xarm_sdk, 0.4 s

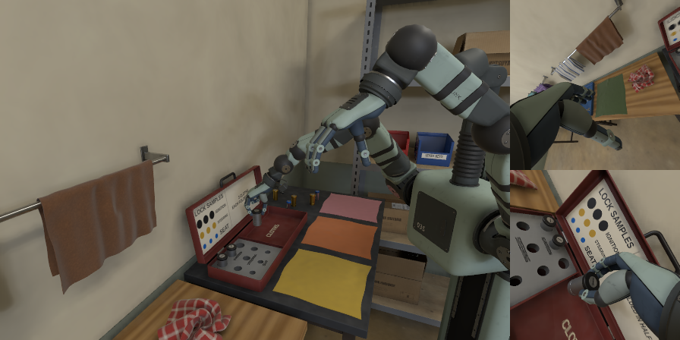R 582 -304 141, 0 0 -100, 97 -22 0, 25, tips 13 18 104, 20 57 105, 5 56 105, -8 36 47. L 521 214 471, 0 0 -100, -100 0 0, 81, tips 13 10 103, 18 -89 104, 3 -89 105, -11 -90 102. Base. Camera 734 672 616, -14 -94 -30, -99 16 -2
right.set_servo_cartesian([582.5, -303.6, 140.5, -179.9, -0.1, 77.0])
right.set_gripper_position(269)
right.move_thumb(12.5, 18.4, 104.3)
right.move_index(19.9, 56.9, 105.3)
right.move_middle(4.6, 56.2, 105.5)
right.move_ring(-8.2, 36.1, 46.5)
left.set_servo_cartesian([520.8, 213.5, 471.2, 179.9, 0.0, -90.0])
left.set_gripper_position(850)
left.move_thumb(12.6, 10.3, 103.3)
left.move_index(17.7, -89.0, 104.3)
left.move_middle(3.4, -89.5, 105.3)
left.move_ring(-10.5, -90.1, 102.1)
base.move(0.0, 0.0, 0.0)

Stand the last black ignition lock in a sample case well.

right.set_servo_cartesian([641.5, -277.1, 131.4, -180.9, -0.7, 80.3])
right.set_gripper_position(113)
right.move_thumb(13.5, 32.7, 100.6)
right.move_index(18.8, 48.5, 103.3)
right.move_middle(4.5, 48.9, 103.0)
right.move_ring(-8.2, 36.2, 46.4)
left.set_servo_cartesian([520.4, 213.3, 471.6, 180.0, 0.0, -90.0])
base.move(-0.3, 0.0, 0.0)
